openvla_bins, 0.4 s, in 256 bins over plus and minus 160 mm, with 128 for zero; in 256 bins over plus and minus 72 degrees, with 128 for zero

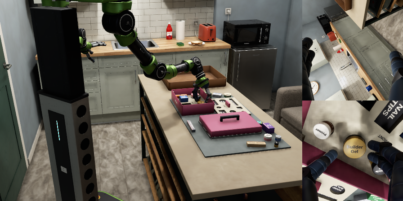R 325 -7 2016, 2 92 38, -75 -23 61, 51, tips 0 -35 146, 12 34 147, -12 34 147. L -374 -341 2212, 60 15 78, -56 78 28, 126, tips 0 75 145, 12 -74 147, -12 -74 147. Base. Camera 827, -2 -93 -38

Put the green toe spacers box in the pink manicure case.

151 92 64 132 149 134 126 128 128 128 128 128 128 128 128 128 128 128 128 128 128 128 255 128 128 128 128 128 128 128 128 128 128 128 128
